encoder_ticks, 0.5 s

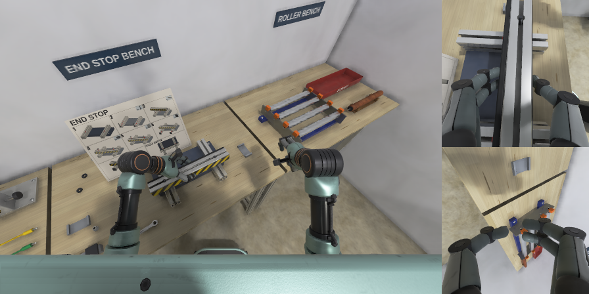R joints -7 3 134 1 -88 -16, 482 -248 1036, 64 -2 -77, 74 31 60, 20, tips 0 -19 130, 12 18 130, -12 18 131. L joints -5 4 119 36 -90 39, 450 126 963, 32 -53 -78, -86 -50 -1, 45, tips 0 32 145, 12 -31 147, -12 -31 147. Torso joints 820. Base. Head 0 54. Camera 126 0 1572, 58 0 -81, 0 -100 0
1972,2082,3577,2061,1047,1870,20,0,-19,130,12,18,130,-12,18,131,1989,2092,3400,2452,1024,2487,45,0,32,145,12,-31,147,-12,-31,147,820,0,0,2048,2047,2666

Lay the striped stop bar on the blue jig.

1971,2083,3578,2061,1048,1870,20,0,-19,130,12,18,130,-12,18,131,1983,2091,3390,2451,1039,2478,30,0,4,136,12,-8,140,-12,-8,140,821,0,0,2048,2046,2665
